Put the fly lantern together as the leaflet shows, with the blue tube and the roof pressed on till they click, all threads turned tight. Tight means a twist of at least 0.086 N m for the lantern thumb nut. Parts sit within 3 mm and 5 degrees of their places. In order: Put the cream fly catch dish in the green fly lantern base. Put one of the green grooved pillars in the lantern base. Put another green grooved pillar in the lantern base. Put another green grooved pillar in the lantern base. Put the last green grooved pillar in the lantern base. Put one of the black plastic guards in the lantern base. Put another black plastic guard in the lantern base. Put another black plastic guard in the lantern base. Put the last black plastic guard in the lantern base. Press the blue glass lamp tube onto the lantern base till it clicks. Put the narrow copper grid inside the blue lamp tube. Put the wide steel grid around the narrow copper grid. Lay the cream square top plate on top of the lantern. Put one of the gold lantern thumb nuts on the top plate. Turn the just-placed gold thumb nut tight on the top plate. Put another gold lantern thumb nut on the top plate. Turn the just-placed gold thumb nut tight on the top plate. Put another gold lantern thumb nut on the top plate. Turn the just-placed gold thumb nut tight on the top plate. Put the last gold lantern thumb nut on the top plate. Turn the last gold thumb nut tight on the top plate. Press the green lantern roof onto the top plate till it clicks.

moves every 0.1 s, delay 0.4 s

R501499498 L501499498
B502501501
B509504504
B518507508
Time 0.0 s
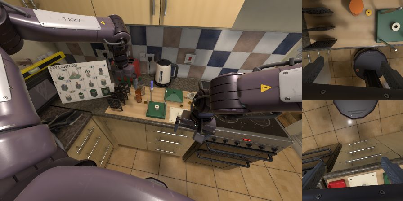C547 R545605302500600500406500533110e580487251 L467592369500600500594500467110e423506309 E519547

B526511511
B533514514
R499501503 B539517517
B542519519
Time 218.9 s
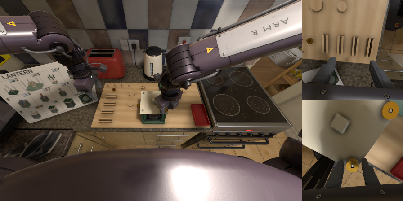C557 R520610310500600501574500567034e582500293 L435602331500600500499500400066e391511274 E500557

R501499499500447500500e491491494
R501500499500448500500
R501500498500449500485
R501499498500456500500
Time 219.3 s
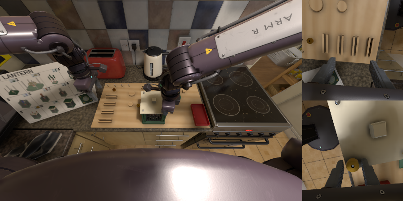C557 R520610310500600500503500600034e579496290 L435602331500600500499500400066e391511275 E500557

R501499499500467500500e501502501
R501500499500482500500
R501500499500494500500
hold
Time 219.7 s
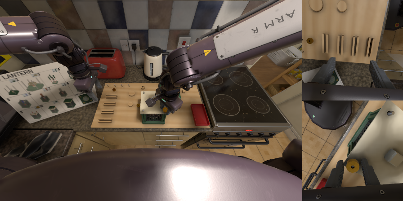C557 R520610310500600500432500573034e576492288 L435603331500600500499500400066e391511275 E500557

hold
R501499500500500500494
hold
hold
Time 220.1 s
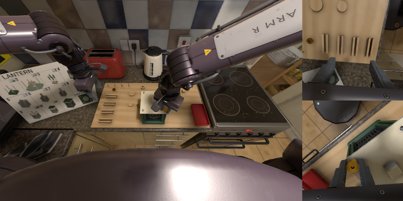C557 R520610310500600500417500555023e576492288 L435602331500600500499500400066e391511275 E500557

R502499500500514500500
R501499500500529500500
R502499499500540500500
R502499499500548500500
R502499499500553500500
R502499499500554500500e506509507
R502499499500553500500
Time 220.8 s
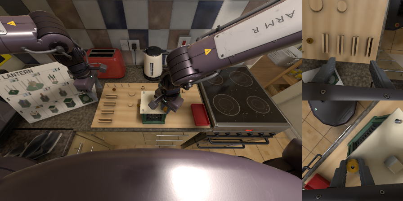C557 R520610311500600500430500572023e577493289 L435602331500600500499500400066e391511275 E500557

R502499498500552500500
R502499498500552500500
R502499498500553500500e505509505
R502499498500553500500
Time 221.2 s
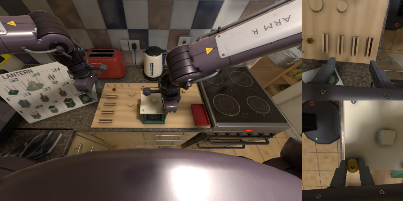C557 R520610310500600500500500600023e581498292 L435602331500600500499500400066e391511275 E500557

R502499497500553500500
R501499497500552500500e503508506
R501499497500552500500
R501499497500553500500
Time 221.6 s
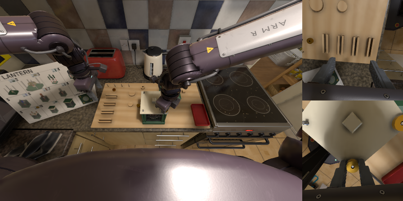C557 R520610310500600500572500569023e584502294 L435602331500600500499500400066e391511274 E500557

R501499497500553500500e503509504
R500499497500552500500
R500499497500552500500
R500499497500552500500e502509505
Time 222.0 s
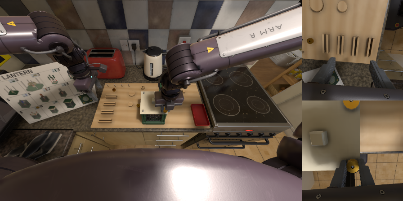C557 R520611310500600500600500496023e586506296 L435602331500600500499500400066e391511274 E500557

R500499498500552500500
R500499498500553500500e502508504
R499499498500553501500
R499499498500553501500
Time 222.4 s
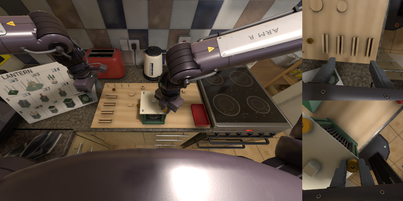C557 R521610310500600500566500425023e588510298 L435602331500600500499500400066e390511274 E500557

R499499499500552501500e502507503
R499499499500552501500
R500499499500551500512
R500499499500544500500
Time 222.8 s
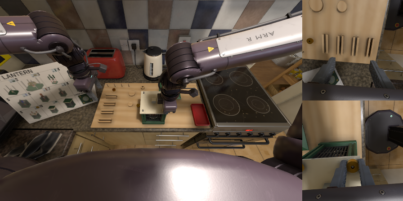C557 R521610310500600500491500400023e589514300 L435602331500600500499500400066e391511274 E500557

R500499499501531501500e499496498
R500499500501505501500e496485494
R500499499500479500500
R501500498500461500500
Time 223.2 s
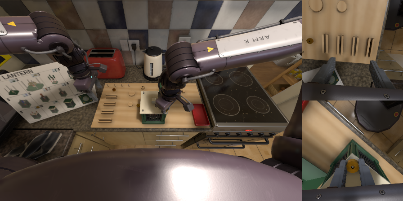C557 R520611310500600500423500436023e590518301 L435602331500600500499500400066e391511275 E500557

R502500499500452500500e497492497
R501499499500448500500
R501499498500447500500
R501499498500447500500
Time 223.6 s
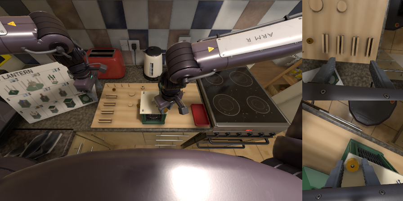C557 R520610310500600500416500445035e589515300 L435602331500600500499500400066e391511275 E500557

R501500499500448500500
R501500499500448500500
R501499499501447500500
R501499499501447500500e495491496
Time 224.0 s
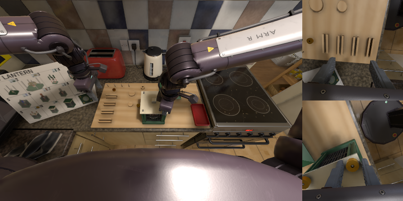C557 R520610310500600500478500402035e588511299 L435602331500600500499500400066e391511275 E500557

R501500499500448500500
R501499498500448500500
R501499499500447500500e494490495
R501499499500447500500
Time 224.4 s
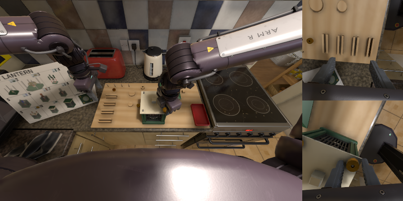C557 R520610310500600500555500417035e587509298 L435602331500600500499500400066e391511275 E500557

R501500499500448500500
R501500499500448500500e494491496
R501499499500447500500
R500499498500447500500
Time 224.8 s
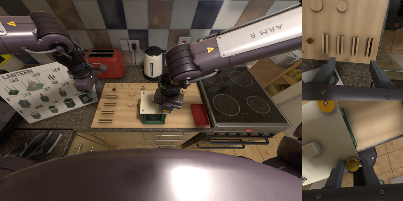C557 R520610310500600500598500482035e585505296 L435602331500600500499500400066e391511275 E500557

R501500498500447501500e493491494
R501500499500447500500
R501499499500448500500
R501499499500448500500
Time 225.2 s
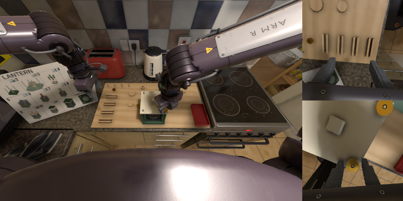C557 R520610310500600500581500559035e582501293 L435602331500600500499500400066e391511275 E500557

R501499499500447500500e492491493
R502500499500447500500
R501499498500449500485
R501499498500457500500e499500501
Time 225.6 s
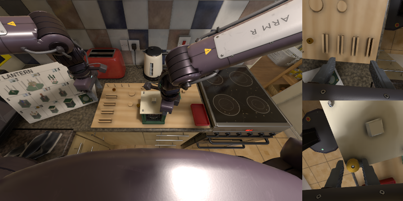C557 R520610310500600500514500599035e579496291 L435602331500600500499500400066e391511275 E500557

R501500499500467500500
R501500500500481501500
R502500499500494500492
hold
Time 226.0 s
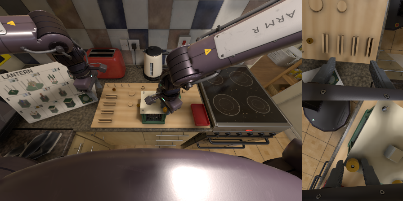C557 R520610310500600500438500579035e576492288 L435602331500600500499500400066e391511275 E500557

hold
hold
hold
R501500500500513500500
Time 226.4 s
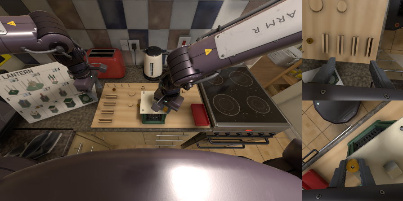C557 R520610310500600500417500555024e576493288 L435602331500600500499500400066e391511275 E500557

R501500500500528500500
R501500499500540500500
R502500499500549500500
R502500499500552500500
R502500499500552500500e506509507
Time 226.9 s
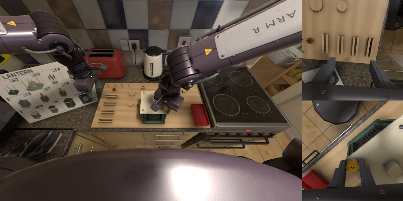C557 R520610310500600500422500562024e577493289 L435602331500600500499500400066e391511275 E500557

R502500499500553500500
R502500498500553500500
R502500498500553500500e505509506
R502500498500552500500
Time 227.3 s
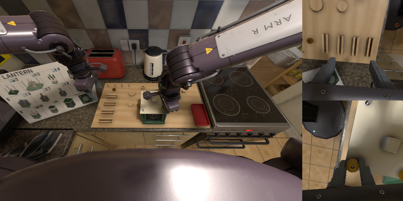C557 R520610310500600500480500598024e581497291 L435602331500600500499500400066e391511275 E500557

R502500498500552500500
R502500498500553500500e504509506
R501500497500553500500
R501500497500552500500
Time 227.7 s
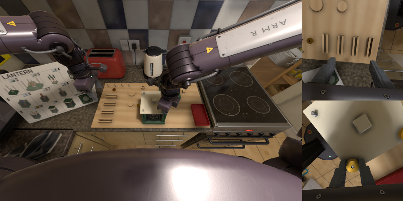C557 R520610310500600500557500582024e583501294 L435602331500600500499500400066e391511274 E500557

R501500497500552500500e503509505
R501500497500553500500
R500500497500553500500
R500500497500552500500e502509504
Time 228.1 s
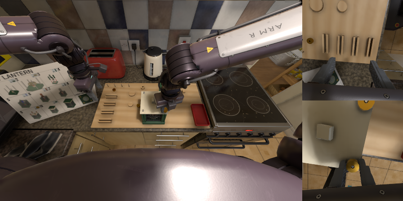C557 R521611311500600500599500516024e586506296 L435602331500600500499500400066e391511274 E500557

R500500497500552500500
R500500498500552500500
R500500498500552501500e502508504
R499500498500553501500
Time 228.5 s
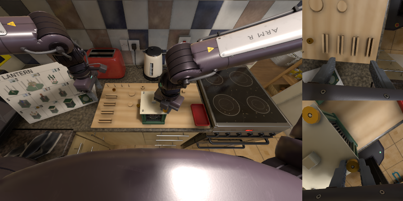C557 R521610310500600500580500439024e587510298 L435602331500600500499500400066e391511274 E500557

R499500498500553500500
R499500499500552500500e501509504
R499500499500552501500
R500500499501551501510e501502500
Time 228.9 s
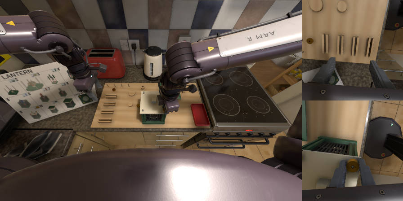C557 R521610310500600500512500401024e589513299 L435602331500600500499500400066e391511274 E500557

R500500499501544500500
R500500499500531500500
R500500500500505500500
R500500500500479500500e498495499
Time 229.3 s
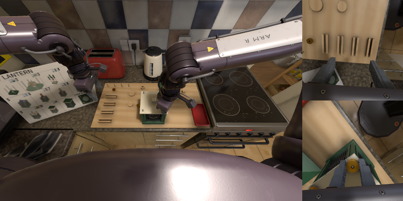C557 R521610310500600500436500423024e590517301 L435602331500600500499500400066e391511275 E500557

R501499499500461500500
R501499498500452500500
R501499498500448501500e498492496
R501500498500447501500
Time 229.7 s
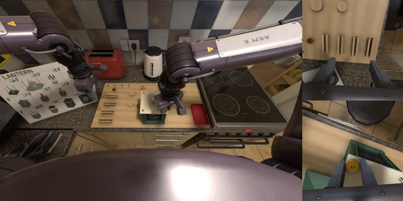C557 R520611310500600500411500455034e590518301 L435602331500600500499500400066e391511275 E500557

R501500499500447500500
R501500499500448500500e495491497
R501499499501448500500
R501499498501447500500
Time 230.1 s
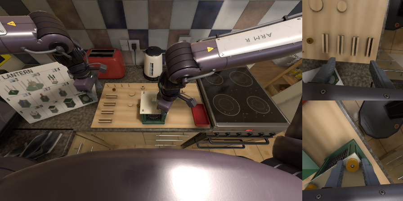C557 R520610310500600500459500409034e589514300 L435602331500600500499500400066e391511274 E500557

R501499498500447500500e495491497
R501499499500448500500
R501499499500448500500
R501500499500447500500e495491496
